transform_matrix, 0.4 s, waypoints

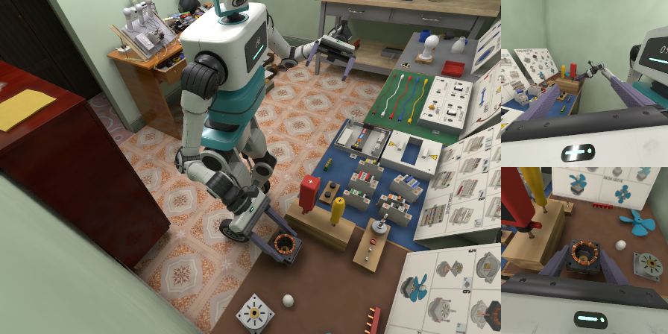R 390 -516 49, 76 -15 -64, -20 -98 0, 74. L 378 66 277, -7 -100 -7, -96 4 28, 128. Base. Camera 473 -819 759, -30 59 -75, 93 35 -10
right matrix: 0.624 -0.200 0.756 0.390 -0.130 -0.980 -0.152 -0.516 0.771 -0.004 -0.637 0.049; gripper: 0.074
left matrix: 0.281 -0.958 -0.066 0.378 -0.086 0.043 -0.995 0.066 0.956 0.285 -0.071 0.277; gripper: 0.128
base: 0.000 0.000 0.000

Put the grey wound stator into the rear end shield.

right matrix: 0.624 -0.200 0.756 0.389 -0.129 -0.980 -0.153 -0.516 0.771 -0.002 -0.637 0.041; gripper: 0.090
left matrix: 0.280 -0.958 -0.066 0.377 -0.086 0.044 -0.995 0.066 0.956 0.285 -0.070 0.277
